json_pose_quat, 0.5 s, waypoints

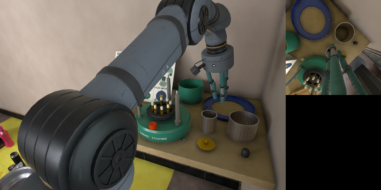R 775 -115 171, 19 -14 -97, -12 -99 12, 27. Base. Camera 117 -145 523, 77 45 -46, 45 -89 -11
{"arm": {"position": [0.775, -0.115, 0.171], "rotation": [0.064, 0.991, -0.055, 0.101], "gripper": 0.027}, "base": [0.000, 0.000, 0.000]}

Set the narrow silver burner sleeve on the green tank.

{"arm": {"position": [0.776, -0.089, 0.114], "rotation": [0.063, 0.992, -0.002, 0.105], "gripper": 0.087}}
